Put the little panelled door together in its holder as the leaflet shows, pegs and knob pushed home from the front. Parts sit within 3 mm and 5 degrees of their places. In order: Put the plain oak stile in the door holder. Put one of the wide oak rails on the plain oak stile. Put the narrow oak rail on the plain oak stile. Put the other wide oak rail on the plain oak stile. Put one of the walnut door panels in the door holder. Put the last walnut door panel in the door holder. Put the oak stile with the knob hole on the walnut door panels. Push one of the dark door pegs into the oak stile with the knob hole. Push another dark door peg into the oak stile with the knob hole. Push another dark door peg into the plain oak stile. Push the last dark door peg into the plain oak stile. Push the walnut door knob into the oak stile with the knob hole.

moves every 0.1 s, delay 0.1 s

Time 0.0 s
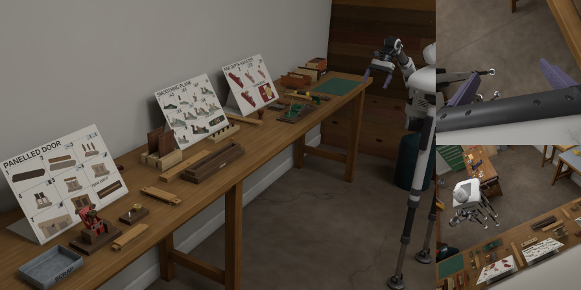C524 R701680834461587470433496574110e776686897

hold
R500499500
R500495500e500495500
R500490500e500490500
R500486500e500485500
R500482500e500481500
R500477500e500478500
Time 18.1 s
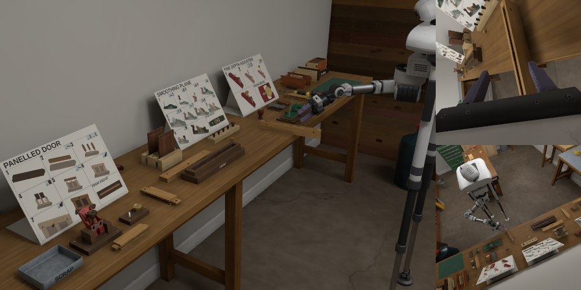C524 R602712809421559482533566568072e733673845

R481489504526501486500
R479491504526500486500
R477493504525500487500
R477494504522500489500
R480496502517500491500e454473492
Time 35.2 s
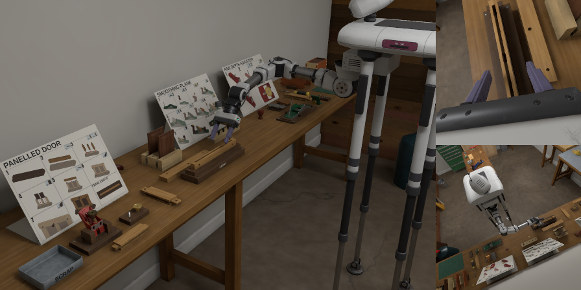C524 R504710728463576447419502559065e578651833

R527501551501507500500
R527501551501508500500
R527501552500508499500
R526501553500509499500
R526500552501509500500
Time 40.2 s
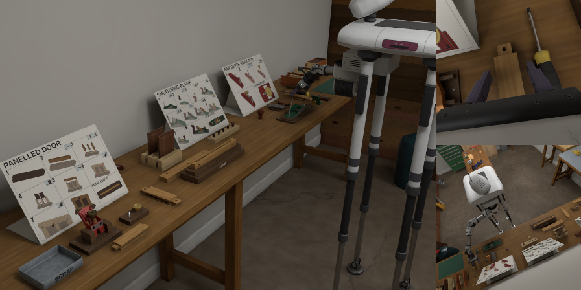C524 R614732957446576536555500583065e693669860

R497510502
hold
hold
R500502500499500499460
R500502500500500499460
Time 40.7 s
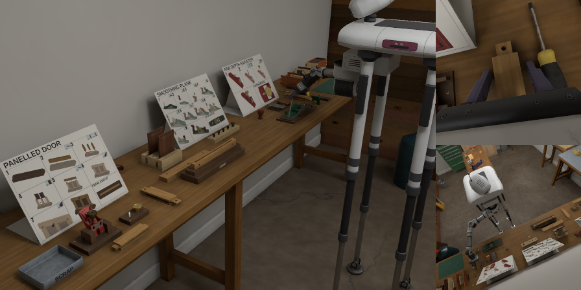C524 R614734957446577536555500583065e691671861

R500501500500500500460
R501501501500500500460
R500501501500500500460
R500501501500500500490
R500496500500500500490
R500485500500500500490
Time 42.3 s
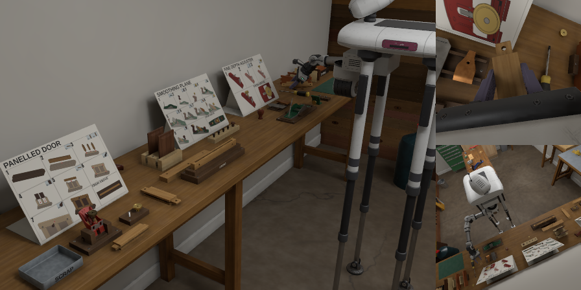C524 R607709938446576537505459591045e704653853

R491483478517476488500
R492484478517476489500
R492486478517477489500
R491487478518477489500
R491488478518477488500
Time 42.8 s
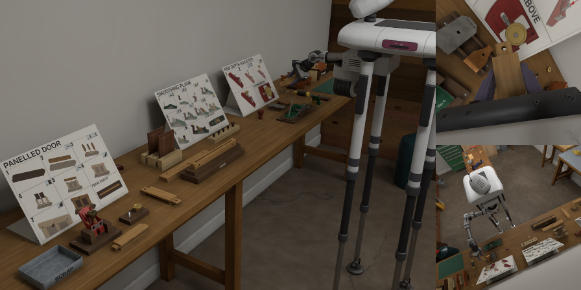C524 R603701926445574538458436564045e708647849

R491489478518477488500
R492490478518477489500
R491491477519477489500e504487493
R491492477519478488500
R491492476519478488500
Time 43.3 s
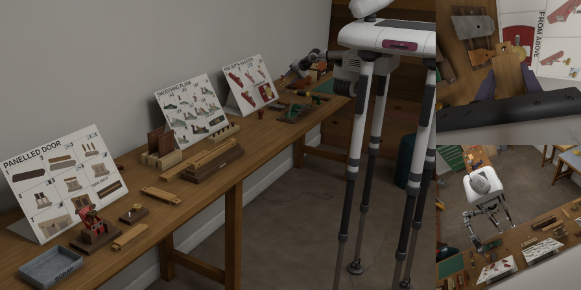C524 R598695913443572540426434513045e710640845

R490493476519478489500
R490494475519478489500
R490496473519478488500
R489497472519478488500
R488497471519478488500
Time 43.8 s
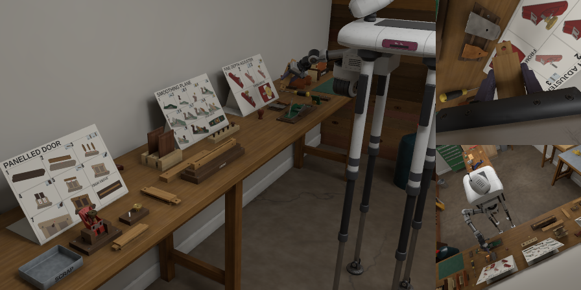C524 R593692899441569542420456459045e711634842

R488499468519478489500e503504498
R488500467518480490500e503510500
R487499468517482491500e499501501
R489499471514485492500
R491500476510489494500
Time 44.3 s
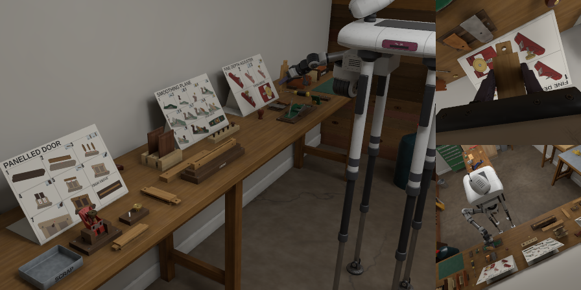C524 R587691882437565543438491422045e711633842

R494500484506493496500
R497500493
hold
hold
hold
B500501500
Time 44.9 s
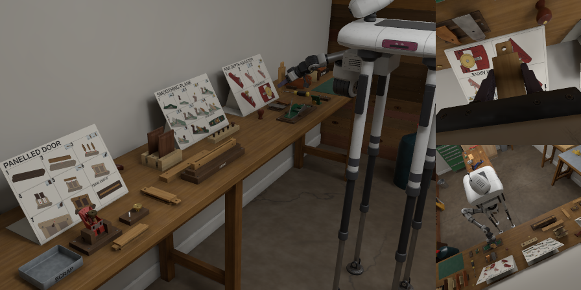C524 R585691876436565542445500417045e710632842

B500503500
B499505500
B498507500
B498510500
B498512500
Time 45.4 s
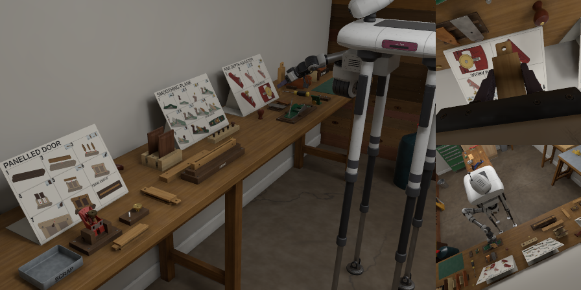C524 R584691873436565542444500417045e709632839

B498514500
B498516500
B497518500
B497520500
B496521500
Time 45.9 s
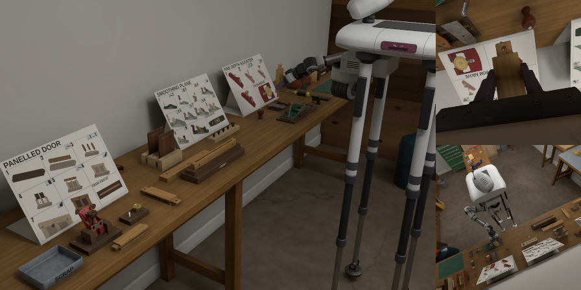C524 R580691865436565542444500417045e705632831

B496523500
B496525500
B496528500
B495529500
B495531501
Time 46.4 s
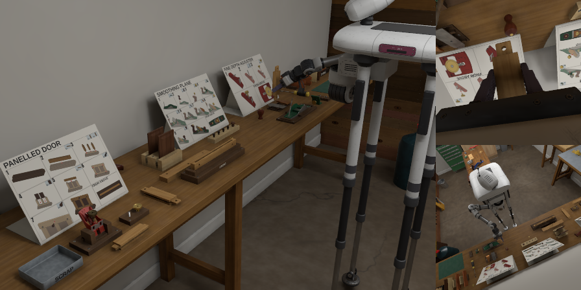C524 R574691852437565542444500417045e699632818

B495532501
B494534500
B494535500
B494536500
B494538500
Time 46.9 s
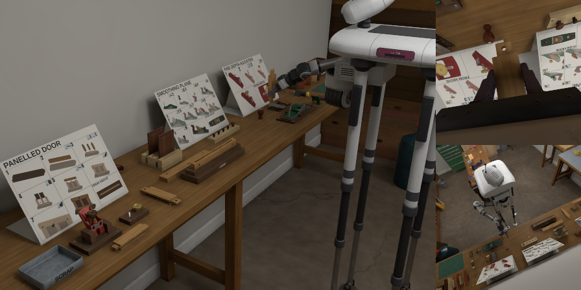C524 R566691835436565542445500417045e691632801

B494539500
B494540500
B493541500
B493542500
B493543500
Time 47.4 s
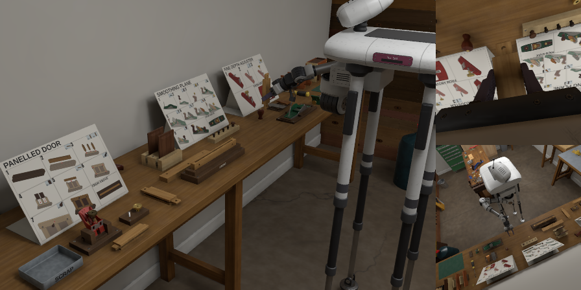C524 R557691814436565542445500417045e682632780

B493544500
B492545500
B492545501
B493545501
B493546500
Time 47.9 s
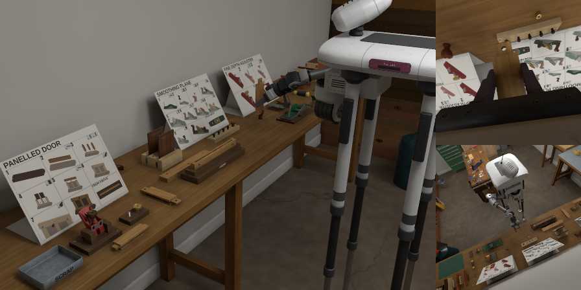C524 R546691791436564542445500417045e671632758

B492546500
B492546500
B492547500
B493547500
B493546500
